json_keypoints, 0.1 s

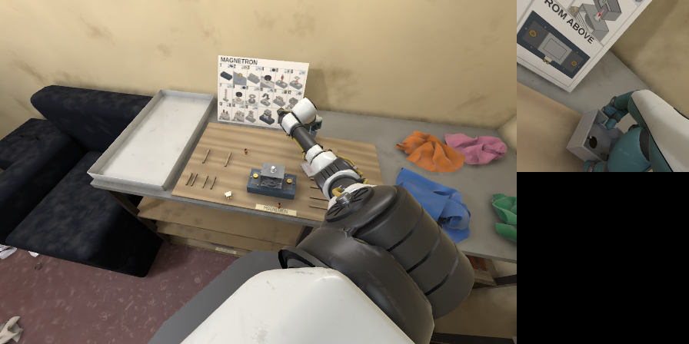R 416 -674 46, -18 -8 -98, 42 -91 0, 49, tips 15 14 124, 24 78 125, 6 78 125, -10 40 61, -21 40 55. Base. Head -41 53. Camera 48 -55 677, 45 -39 -80, -65 -76 0
{"arm": {"points": [437.4, -664.4, 164.0, 401.9, -642.9, 46.3, 430.8, -705.1, 46.2], "thumb": [15.0, 14.3, 124.3], "index": [23.6, 78.0, 125.3], "middle": [5.9, 77.9, 124.8], "ring": [-9.8, 40.1, 60.8], "little": [-21.3, 39.7, 55.1]}, "base": [0.0, 0.0, 0.000], "head": [-0.710, 0.926]}

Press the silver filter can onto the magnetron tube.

{"arm": {"points": [438.4, -657.2, 176.8, 401.8, -641.4, 60.5, 429.6, -687.1, 57.8], "thumb": [16.1, 35.2, 120.4], "index": [22.7, 66.5, 123.4], "middle": [5.5, 67.4, 122.1], "ring": [-9.9, 40.1, 59.2], "little": [-21.2, 40.6, 53.6]}, "head": [-0.709, 0.926]}
